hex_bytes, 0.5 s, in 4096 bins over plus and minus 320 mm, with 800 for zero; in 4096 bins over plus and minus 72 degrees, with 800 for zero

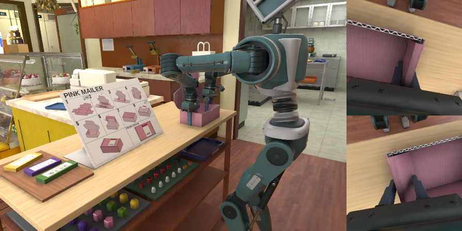R 202 389 1384, -8 99 -12, -56 -15 -81, 38. L 86 415 1223, -1 100 0, -58 -1 -82, 9. Base. Camera 430, -1 29 96, 100 2 0

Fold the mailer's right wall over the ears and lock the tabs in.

7FF7C980F8D77FA804F3A800800800800800800F25800800800
